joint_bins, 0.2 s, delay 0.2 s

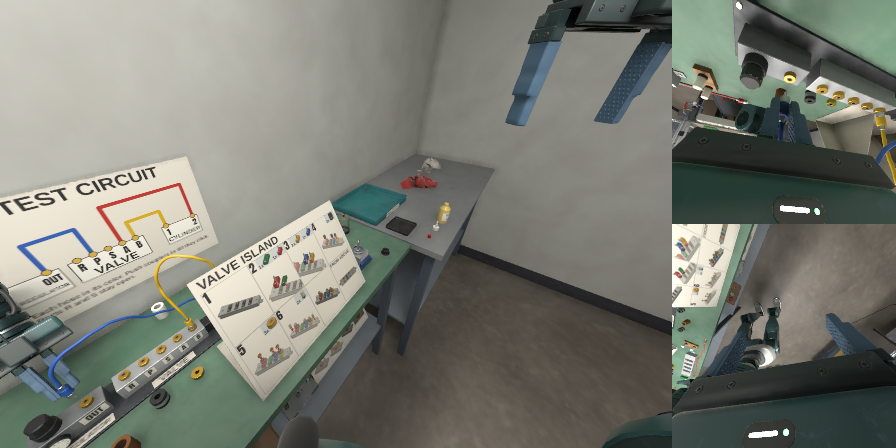R joints -11 139 39 86 -41 109 -154, 366 -311 1400, 0 0 -100, 0 -100 0, 110. L joints 79 72 -103 68 -57 94 44, 357 464 958, -37 -49 -79, 81 -59 -1, 14. Torso joints 489. Base. Camera 117 -11 1436, 83 -11 -55, -13 -99 0

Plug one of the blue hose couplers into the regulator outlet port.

128 128 128 128 128 128 128 255 121 120 128 114 137 132 119 1 128 128 128 128
